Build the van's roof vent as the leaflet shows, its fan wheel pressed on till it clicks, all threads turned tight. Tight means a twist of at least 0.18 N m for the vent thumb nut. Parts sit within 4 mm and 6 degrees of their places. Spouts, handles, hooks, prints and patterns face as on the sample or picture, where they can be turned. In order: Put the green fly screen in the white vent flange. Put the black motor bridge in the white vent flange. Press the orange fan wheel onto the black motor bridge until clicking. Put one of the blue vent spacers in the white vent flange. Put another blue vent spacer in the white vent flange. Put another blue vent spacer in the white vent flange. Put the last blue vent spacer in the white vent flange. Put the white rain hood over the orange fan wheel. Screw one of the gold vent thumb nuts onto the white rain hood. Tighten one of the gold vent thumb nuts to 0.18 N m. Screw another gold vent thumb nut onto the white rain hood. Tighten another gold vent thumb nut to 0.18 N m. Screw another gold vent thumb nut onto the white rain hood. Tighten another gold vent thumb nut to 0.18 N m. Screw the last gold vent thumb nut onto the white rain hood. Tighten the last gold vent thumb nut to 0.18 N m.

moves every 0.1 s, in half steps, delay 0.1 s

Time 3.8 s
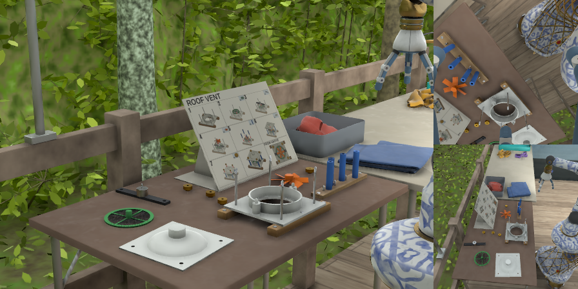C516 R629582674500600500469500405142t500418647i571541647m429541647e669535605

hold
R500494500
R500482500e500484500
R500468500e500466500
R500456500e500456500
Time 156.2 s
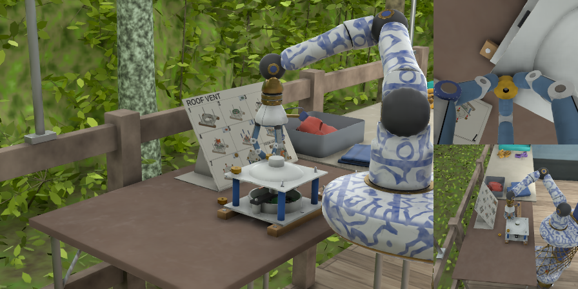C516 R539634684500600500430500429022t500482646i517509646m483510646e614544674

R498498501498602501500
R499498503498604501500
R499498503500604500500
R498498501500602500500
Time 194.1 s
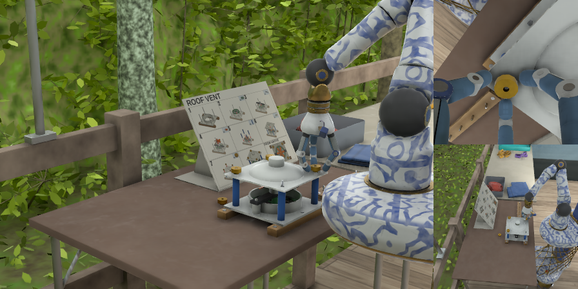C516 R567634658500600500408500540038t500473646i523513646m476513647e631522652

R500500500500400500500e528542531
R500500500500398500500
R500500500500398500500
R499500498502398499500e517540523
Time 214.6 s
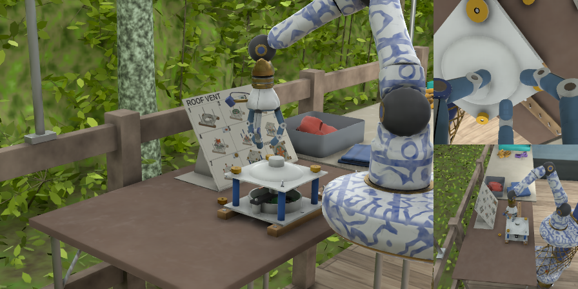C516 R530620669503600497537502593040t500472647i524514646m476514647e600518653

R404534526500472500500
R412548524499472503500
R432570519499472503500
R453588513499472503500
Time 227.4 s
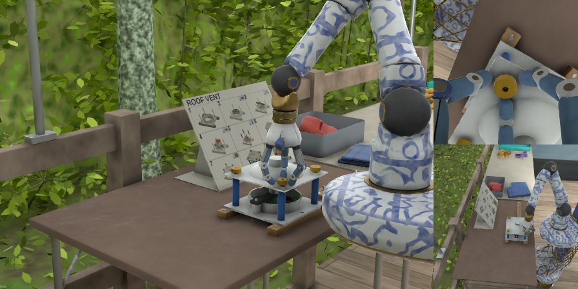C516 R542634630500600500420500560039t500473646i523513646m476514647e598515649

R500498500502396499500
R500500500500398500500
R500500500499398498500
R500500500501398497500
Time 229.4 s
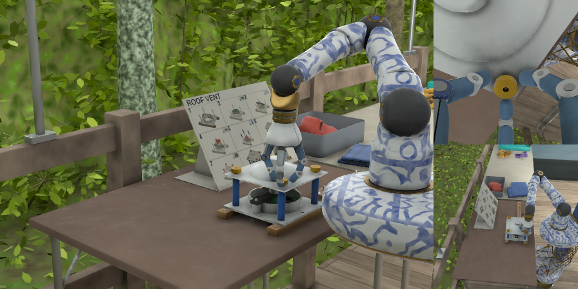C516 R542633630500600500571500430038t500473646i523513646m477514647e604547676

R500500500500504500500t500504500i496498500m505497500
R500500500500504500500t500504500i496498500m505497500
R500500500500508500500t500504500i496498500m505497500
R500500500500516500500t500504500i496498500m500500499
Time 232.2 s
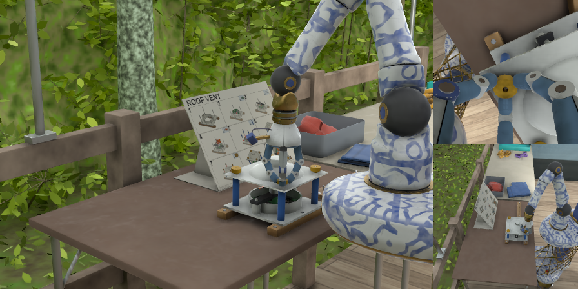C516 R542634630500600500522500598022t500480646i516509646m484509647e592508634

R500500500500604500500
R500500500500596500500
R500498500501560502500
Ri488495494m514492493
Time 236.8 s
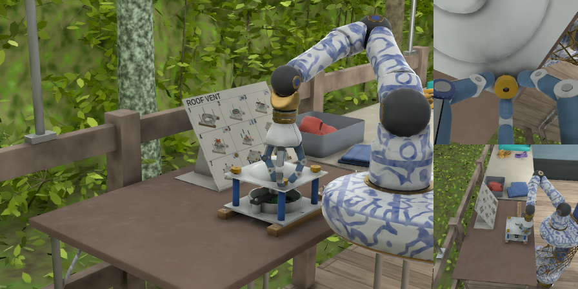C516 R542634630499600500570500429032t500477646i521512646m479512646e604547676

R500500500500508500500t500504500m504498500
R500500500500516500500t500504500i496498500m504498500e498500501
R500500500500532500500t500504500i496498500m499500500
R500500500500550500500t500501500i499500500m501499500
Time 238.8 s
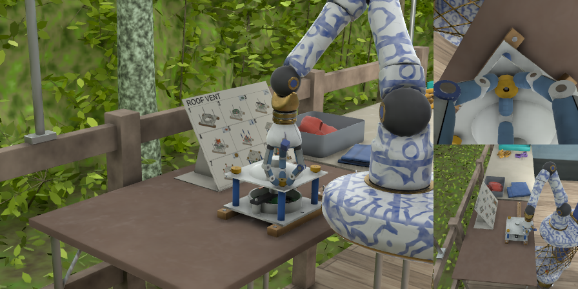C516 R542634630500600500424500565022t500481646i517509646m483510646e597516649

R498498501501602502500
R500500500501602502500
R501500502500602500500
R499500503500604500500
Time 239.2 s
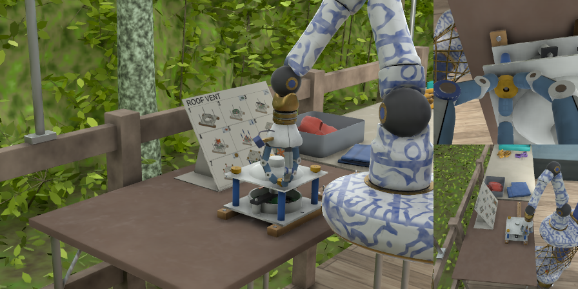C516 R542634630500600500491500600022t500481646i517509646m483509646e594510639

R499500503500604500500
R501500502500604500500
R501500502500604500500
R501498502500596500500
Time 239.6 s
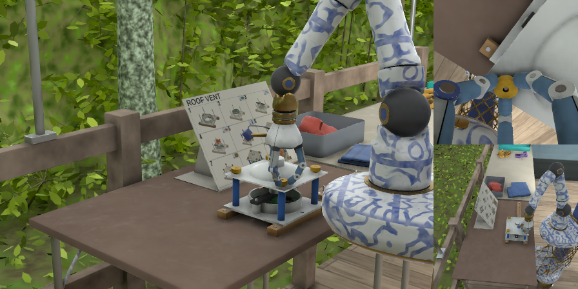C516 R542634630500600500565500576022t500481646i517509646m483509646e591507631

R501498502500558500500
R501500502500520500500m513495494
hold
hold
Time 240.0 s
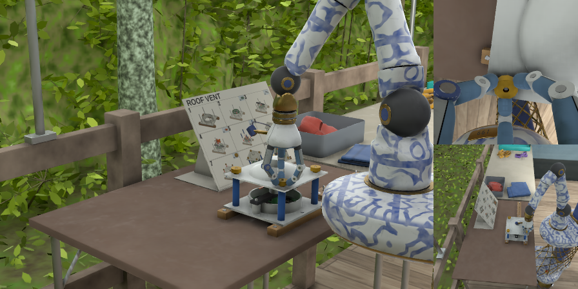C516 R542634630500600500588500548022t500481646i516509646m483509646e590506627

Rt500505498i494497497m507497497
R501500502500496500500t500499500i499500500m500499500
R501500502500492500500i501500500m499500500
R500500500500484500500t500498500i501501500m499501500
R502500499500464500500t500498500i502501500m499501500
R502500499500442500500t500498500i503501500m499502500
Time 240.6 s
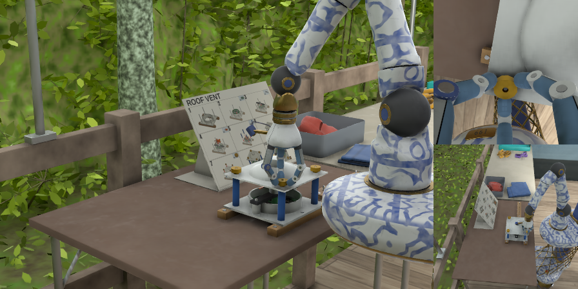C516 R542634630499600500585501553026t500479646i517510646m480510647e590506628

R501500502500420500500t500495500i505503500m496504500
R500500500502404499500m497503500
R500500500502400499500t500496500
R500500500499400498500i502501500
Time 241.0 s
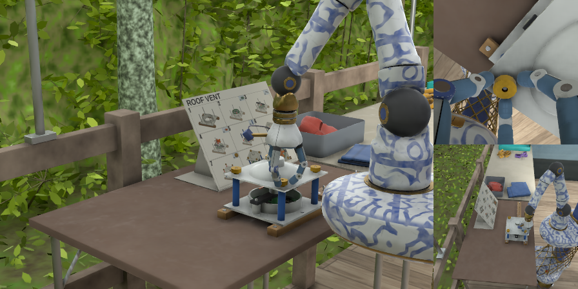C516 R542634630499600500543500590035t500475646i522512646m477513647e592507633

R500500500499400498500e513516540
R500500500500398500500
R500500500500400500500
R501500502500400500500
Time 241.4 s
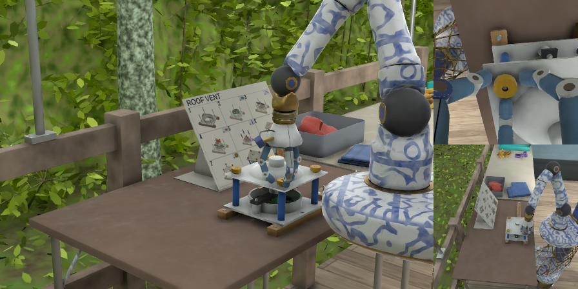C516 R542634630500600500468500595038t500473646i523513646m477513647e595511641

R500500500500400500500
R499500498500398500500
R500500500502398499500
R501500502502400499500
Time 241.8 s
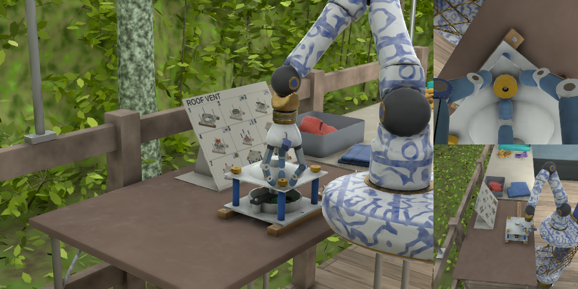C516 R542634630499600500411500546038t500473646i523513646m477513647e599518652

R500500500499400498500
R500500500499398498500
R500500500500398500500e511542541
R501500497500398500500
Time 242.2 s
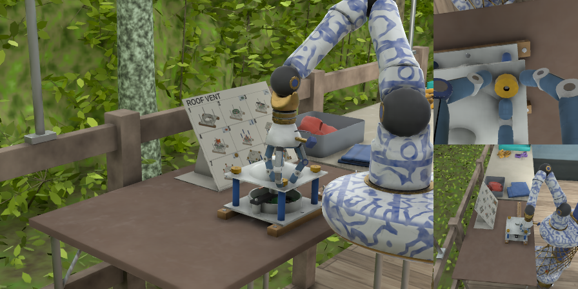C516 R542634630500600500404500472038t500473646i523513646m477513647e601526661

R500500500502400499500
R500500500502400499500e506540531
R499498498500398500500
R500500500500398500500
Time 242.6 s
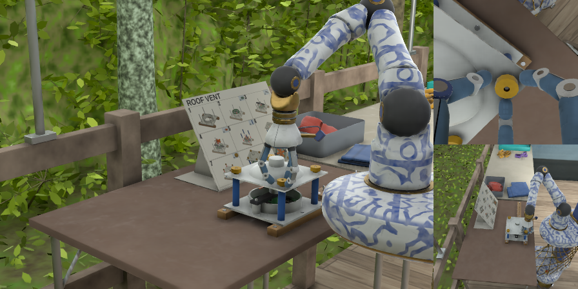C516 R542634630500600500451500413038t500473646i523513646m477513647e603535669

R500500500500398500500
R500500500500398500500e502538523
R500500500502400499500
R500500500502408499500e501534520
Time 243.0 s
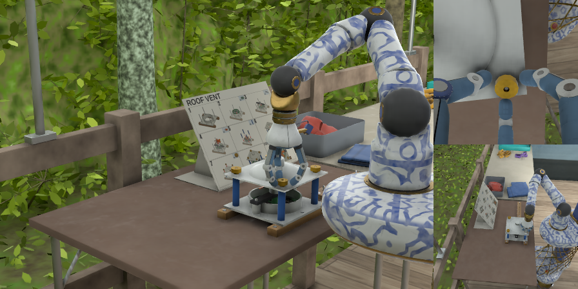C516 R542634630500600499526499403038t500473646i523513646m477513647e604543674

R501500497500442500500
R500500500500480500500
hold
hold
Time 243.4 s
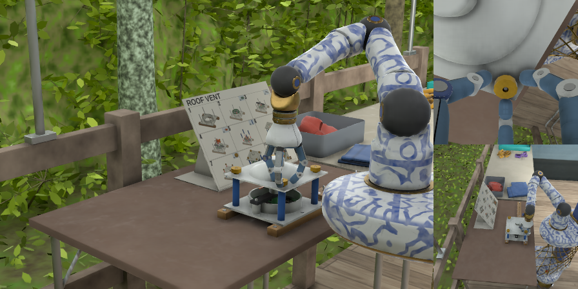C516 R542634630500600500565500424038t500473646i523513646m477513647e604548676

Rt500502500i498499500m502499500
R500498500500502500500t500504500i496498500m504498500
Rm504498500
R500500500500504500500t500504500i496498500m504498500
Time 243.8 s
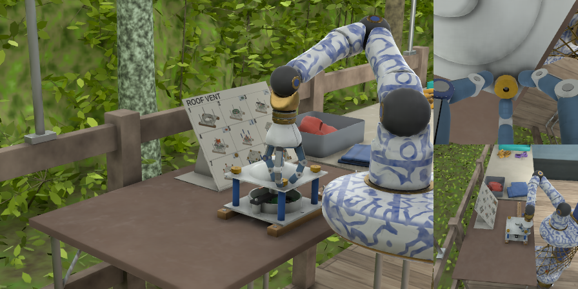C516 R542634630500600500565500424033t500476646i521512646m479512647e604548676

R502500499500508500500t500504500i496498500m504497500
R500500500500516500500t500504500i496498500m504497500
R500500500500532500500t500504500i496498500m500500499
R500500500500550500500t500502500i500499500m500500499
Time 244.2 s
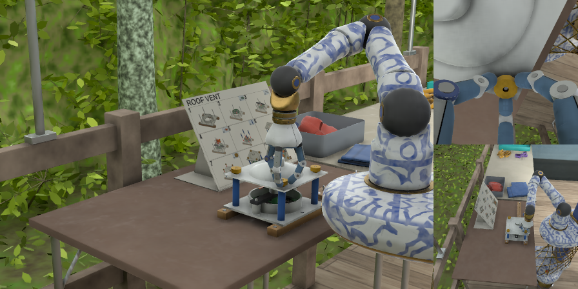C516 R542634630500600500557500418025t500480646i518510647m482511647e604547676

R500500500500572500500t500503499i495497498m506495497
R500500500500592500500t500506497i490495495m512492495e499470485
R500500500500602500500i491496496m510493496
R501500502500604500500t500506497i489496495m510493496
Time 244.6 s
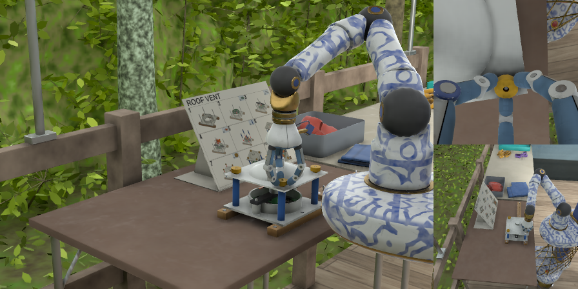C516 R542634630500600500502500400023t500481646i517509646m483510646e603541673

R501500502500602500500t500507497i488495495m511493495e500464476
R500500500501602502500t500508496i487495493m512492494
R500500500501600502500t500509496i485494493m513491493
R500500500498602501500e495464471
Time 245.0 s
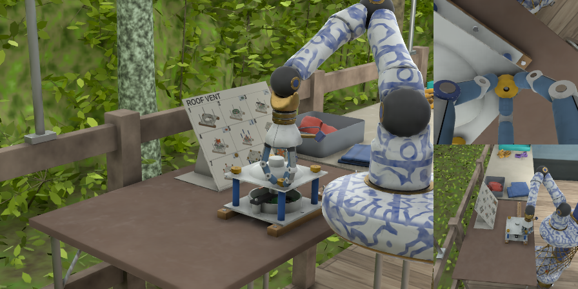C516 R542634630500600500431500427022t500481646i517509646m483510646e603533667

R500500500498602501500
R500500500500602500500m513493494
R500500500500602500500e491464462
R500498500498602501500
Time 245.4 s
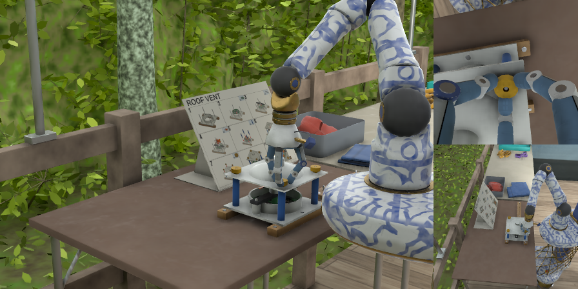C516 R542634630500600500400500496022t500481646i517509646m483509646e600524659

R500500500498602501500
R500500500500602500500
R500500500500600500500
R500500500500602500500
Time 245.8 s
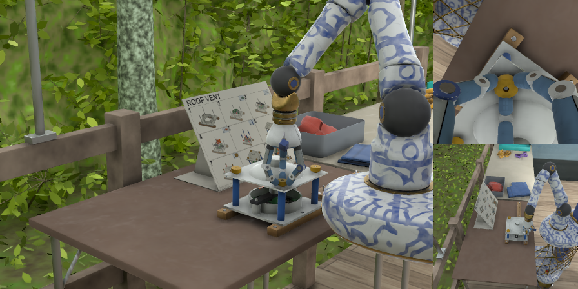C516 R542634630500600500426500567022t500481646i517509646m483509646e598516650

R500500500500602500500
R498500501500600500500
R498500501500602500500
R498500501501602502500
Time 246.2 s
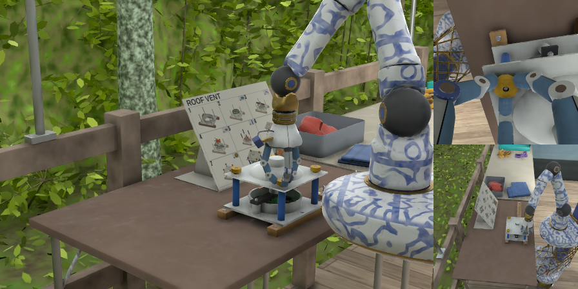C516 R542634630500600500494500600022t500481646i517509646m483509646e594510639

R500500500501600502500
R500500500500600500500
R498500501498600501500
R501500502500594500500
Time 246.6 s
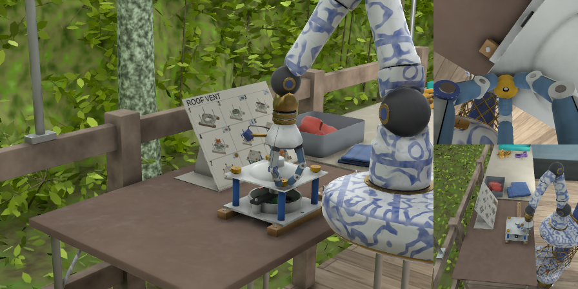C516 R542634630500600500565500576022t500481646i516509646m483509646e591507631

R501500502500560500500
hold
hold
hold
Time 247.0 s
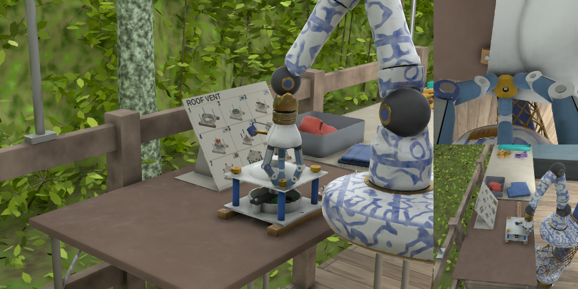C516 R542634630500600500588500547022t500481646i516509646m483509646e590506628

Rt500505498i493497497m507497497
R500500500500496500500t500499500i499500500m501500500
R500500500500490500500i501500500m499500500
R500500500500482500500t500498500i501501500m499501500
R500500500500464500500t500498500i502501500m499501500
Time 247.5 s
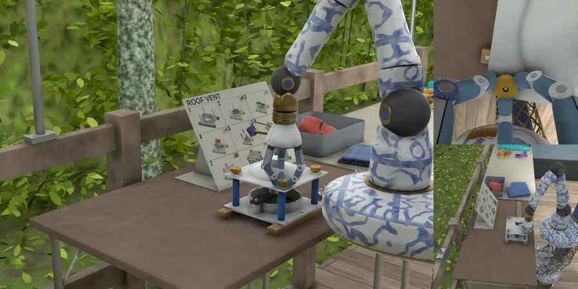C516 R542634630500600500587500550025t500480646i517510647m481510647e590506628

R500500500500444500500t500497500i502501500m498502500
R501500502500420500500t500495500i506503499m495503499
R500500500500402500500i505502500m496503500
R500500500500396500500
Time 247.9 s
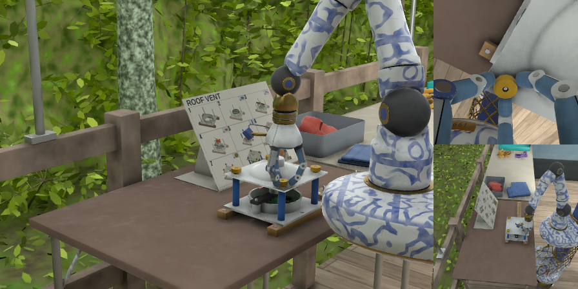C516 R542634630500600500559500581031t500476646i520512646m479511647e591507632

R500500500500394500500
R500500500500394500500t500499500
R500500500500394500500
R500500500500394500500
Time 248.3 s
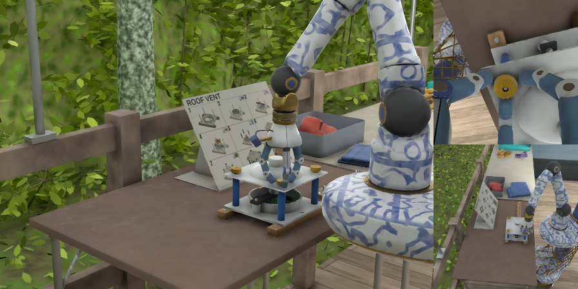C516 R542634630500600500483500599038t500474646i523513647m477513647e595511641

R500500500500394500500
R500500500500396500500
R500500500502396499500
R500500500502394499500
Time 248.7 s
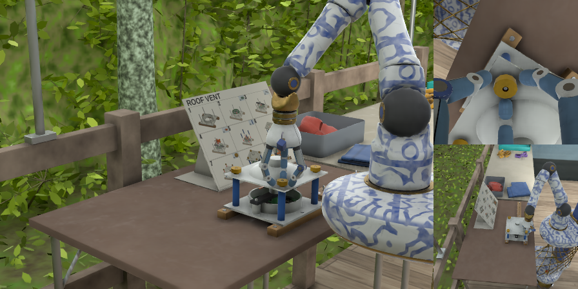C516 R542634630500600499418500557038t500473646i524513647m477513647e599517651

R500500500500394500500
R500500500500396500500
R500500500500396500500
R500500500502396499500
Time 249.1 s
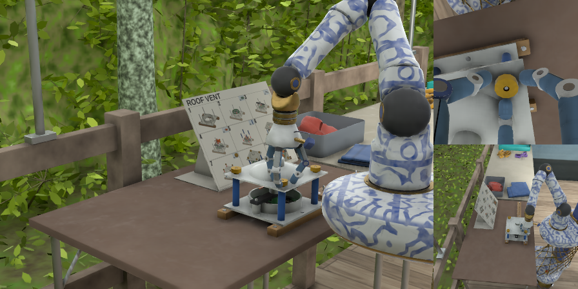C516 R542634630499600500402499480038t500473646i524513647m477513647e601525661

R500500500502394499500e505544538
R502500499501394497500
R500500500499394498500
R500500500500394500500
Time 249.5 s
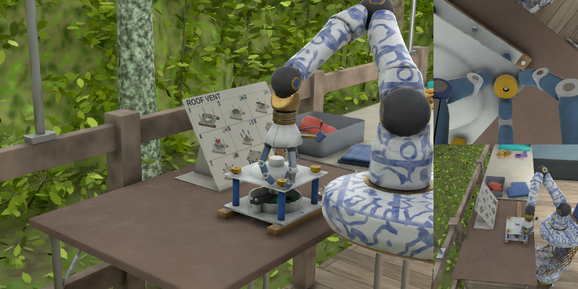C516 R542634630500600500446500416038t500473646i524513647m477513647e603535669

R500500500500396500500e505540524
R500500500500394500500
R500500500500402500500
R500498500502440499500e497522512
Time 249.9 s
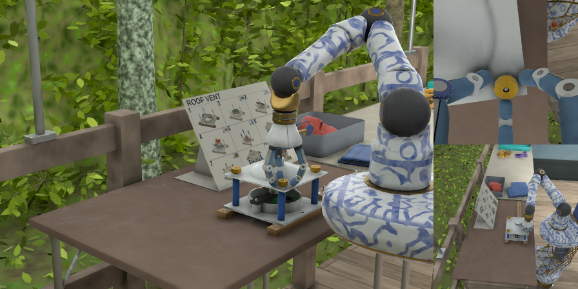C516 R542634630500600499523499403038t500473646i524513647m477513647e604543674

R500500500502480499500
R499500498
hold
hold
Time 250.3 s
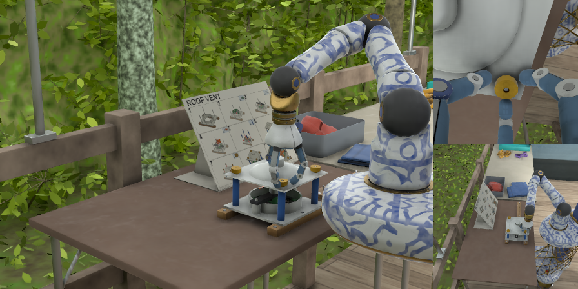C516 R542634630500600500548500412038t500473646i524513647m477513647e604546676

hold
Rt500504501i495498500m505497500
hold
R500500500500502500500t500504500i495498500m505497500
R500500500500504500500t500506500i495497500m505497500
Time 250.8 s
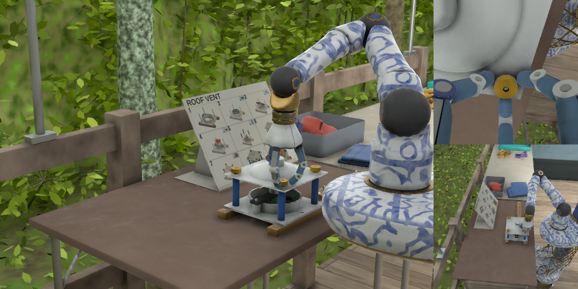C516 R542634630500600500548500412030t500476647i520512647m480511647e604546676

R500500500500508500500t500506500i496497500m505497500
R501500502500516500500t500505500i495497500m501500500
R501500502500532500500t500504498i495497498m506497497
R500500500500550500500t500511494i485492491m517490490
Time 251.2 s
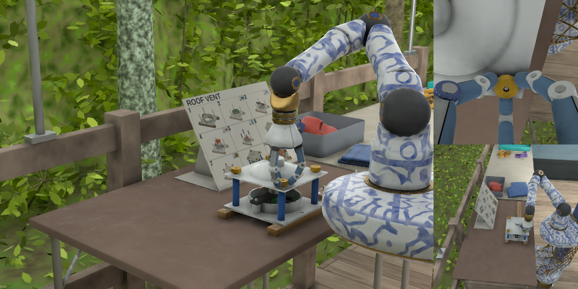C516 R542634630500600500539500408025t500481647i517510648m482511648e604545675

R500500500500572500500t500518490i476487485m525484484
R500500500501592502500t500515492i480489488m520487488e500470482
R502498499501600502500t500515493i479489488m521488488
R500498500498600501500t500517491i477488485m523487486
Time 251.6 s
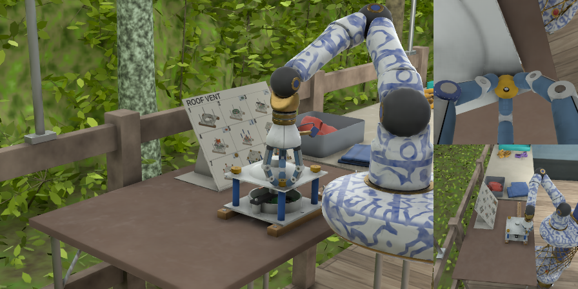C516 R542634630500600500481500402021t500482646i517509646m484509646e603540672

R500498500498602501500t500519490i474486483m525486484
R500498500500602500500t500520489i473486482m526485483e494464474
R500498500500602500500
R500498500500600500500
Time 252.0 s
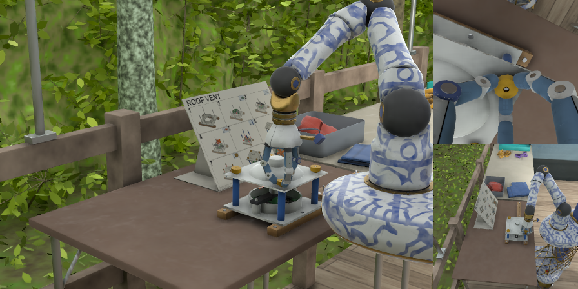C516 R542635630500600500418500443021t500482646i516509646m484509646e602531666

R500498500500602500500
R500498500500600500500e492464464
R500498500501600502500
R500498500501602502500
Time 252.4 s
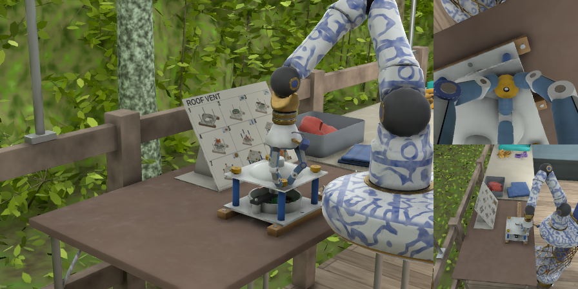C516 R542635630500600500401500515021t500482646i517509646m484509646e600523658

R500498500500602500500
R498498501498602501500t500517491i475489485m522486486
R498498501499602503500t500515493i478490488m519489489
R498498501500602500500t500517491i476489485m522488486
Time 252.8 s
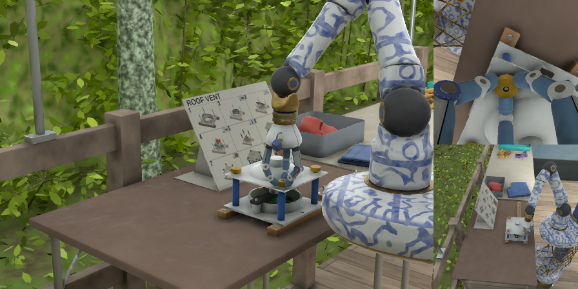C516 R542635630500600500440500580021t500482646i517508646m484509646e597515648

R498500501500602500500t500520490i473488483m524486485
R498500501500600500500t500521489i471489481m524483483
R498498501500588500500i470492482m522481484
R499498503500574500500i469496483m519477484
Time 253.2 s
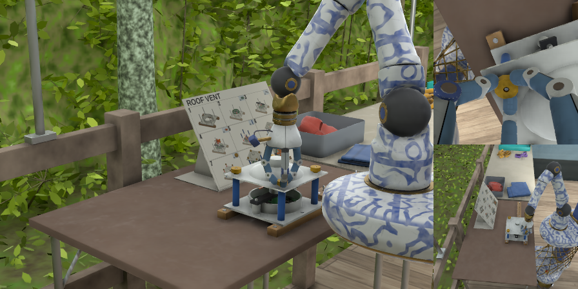C516 R542635630500600500511500599021t500482646i519503645m489514646e593510638

R499498503501556502500
R499498503501540502500i468500483m517474484
R499498503500522500500
Rt501520489i467502483m516472483
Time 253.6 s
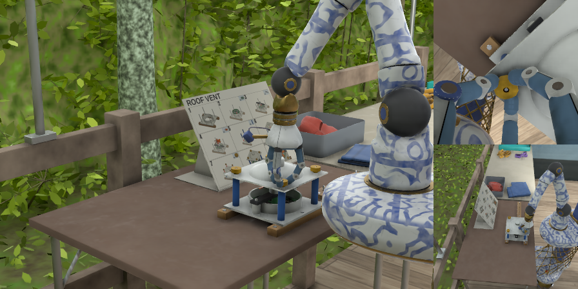C516 R542635630499600500546500589020t500482646i518502645m489515646e592507633

Rt501520489m516471483
Rt501520489i467503483m515470483
Rt501515492i474500487m515477487
R501496502t500505498i492499497m505493497
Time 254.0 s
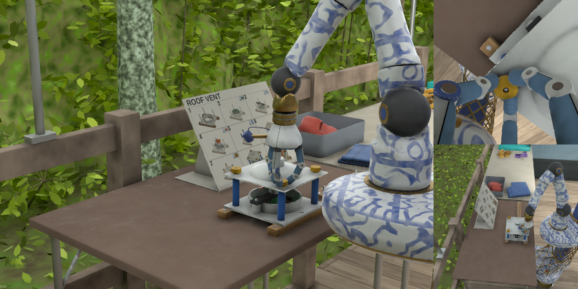C516 R542635630500600500548500588020t500482646i518502645m488514646e591507633

Rt500499500i501500500m500501500
R501494502t500499500i501501500m499501500
R500490500t500499500i501502500m498501500
R500478500t500499499i501502499m498500499
